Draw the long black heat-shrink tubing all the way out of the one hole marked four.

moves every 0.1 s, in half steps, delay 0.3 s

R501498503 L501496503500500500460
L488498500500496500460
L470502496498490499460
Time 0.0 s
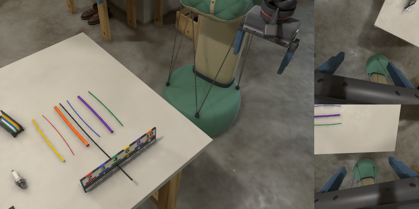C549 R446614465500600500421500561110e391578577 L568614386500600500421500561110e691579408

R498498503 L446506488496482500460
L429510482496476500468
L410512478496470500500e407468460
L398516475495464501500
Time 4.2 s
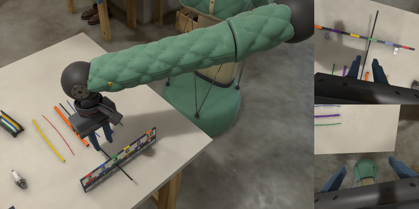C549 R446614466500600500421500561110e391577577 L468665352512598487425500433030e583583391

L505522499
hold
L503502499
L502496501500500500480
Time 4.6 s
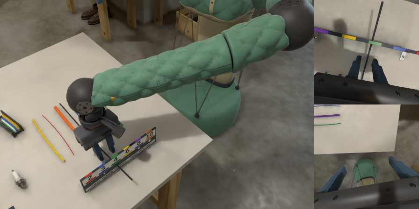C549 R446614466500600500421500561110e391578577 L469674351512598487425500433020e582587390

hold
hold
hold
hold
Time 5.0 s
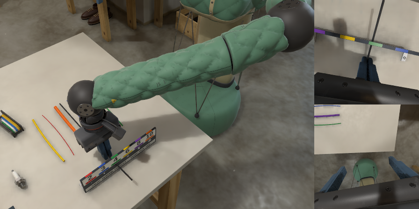C549 R446614466500600500421500561110e391578577 L469674351512598487425500433002e582587390

L495496509501500503500
L486494519502500504500
L477492530504500505500
L473492537507500504500
L466492545506500506500e463512510
L460492550507500507500
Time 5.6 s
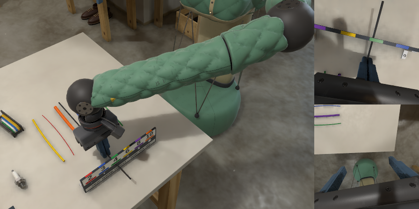C549 R446614466500600500421500561110e391578577 L467674354510599488425500433002e581588391

L457490551507500507500
L459494552509500508500
L461498549507500507500
L466502545507500507500e462520512
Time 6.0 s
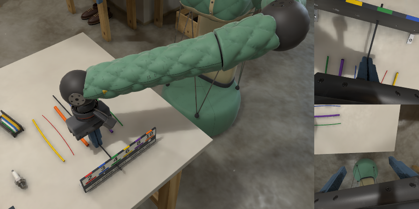C549 R446614466500600500421500561110e391577577 L459673363507600493425500433002e576588392

L472506539506500506500
L481508528504500505500
L490512517502500504500
L496510507
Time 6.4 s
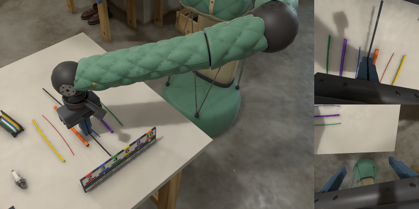C549 R446614466500600500421500561110e391577577 L450673373502600498425500433002e572590393

hold
hold
L503496502
hold
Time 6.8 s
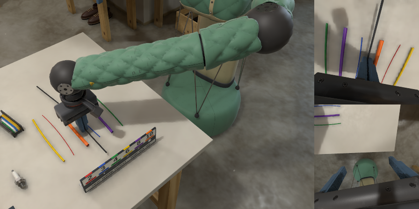C549 R446614466500600500421500561110e391577577 L448676376500600500425500433002e571592394

hold
hold
L502498501500500500511
hold
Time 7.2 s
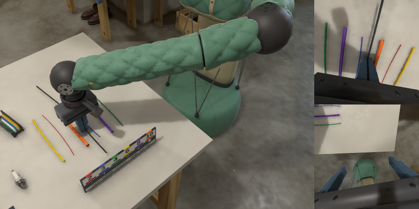C549 R446614466500600500421500561110e391577577 L448676376500600500425500433002e571592394

hold
hold
L503484499
L503462499
L503436499
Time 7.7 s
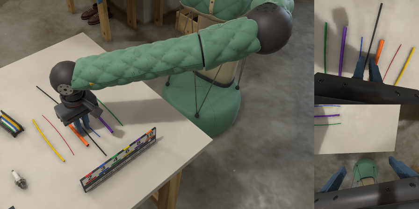C549 R446614466500600500421500561110e391577577 L448676376500600500425500433013e571592394

L503414502e491472506
L504400500500500500537e490464508
L504398500e489462510
L503406499e489472510
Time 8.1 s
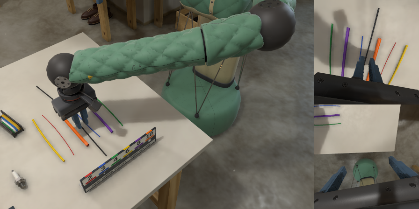C549 R446614466500600500421500561110e391577577 L448665376500600499425500433013e572586394

L502422501e485478509
L502450501e483492508
L503476499e484502507
hold
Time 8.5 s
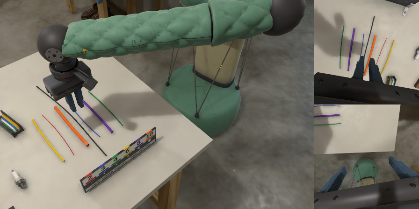C549 R446614466500600500421500561110e391577577 L448646376500600500425500433013e574577395

hold
hold
hold
hold
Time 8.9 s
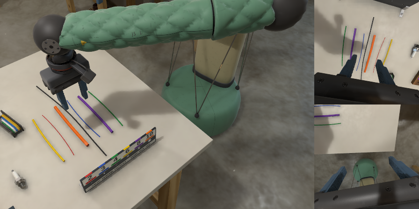C549 R446614466500600500421500561110e391577577 L448643376500600500425500433050e574576395

hold
hold
hold
hold
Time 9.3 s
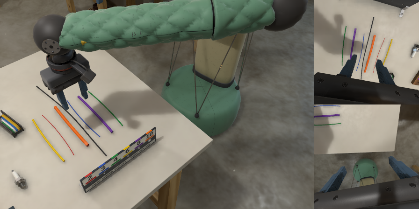C549 R446614466500600500421500561110e391577577 L448643376500600500425500433050e574576395

hold
hold
hold
hold
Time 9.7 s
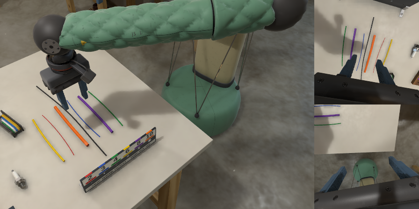C549 R446614466500600500421500561110e391577577 L448643376500600500425500433050e574576395

done
